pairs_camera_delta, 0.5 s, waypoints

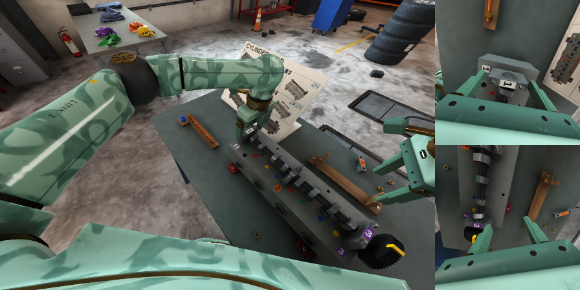R 376 89 328, 0 60 80, 48 -71 53, 67. L 113 -46 515, -1 59 81, 81 -47 35, 92. Base. Camera 530, 0 -59 -80

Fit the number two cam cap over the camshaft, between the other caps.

R: position x=+65 y=-14 z=+73 rotation rx=+0.1 ry=-1.7 rz=-2.3 grip=+26 | L: position x=-36 y=-16 z=-40 rotation rx=+0.1 ry=-3.0 rz=-4.7 grip=+1
